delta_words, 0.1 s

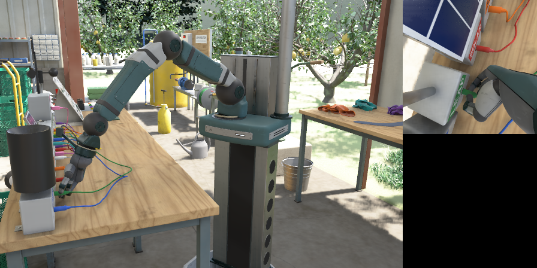R -416 450 975, -26 55 -79, -21 77 60, 0, tips 15 36 106, 18 57 108, 6 45 63. Base. Camera 482, 0 25 97, 100 -1 0

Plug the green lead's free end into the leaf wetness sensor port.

R right 0 tipaway 0 open 1t500499500i500501500m500500500 B500500500
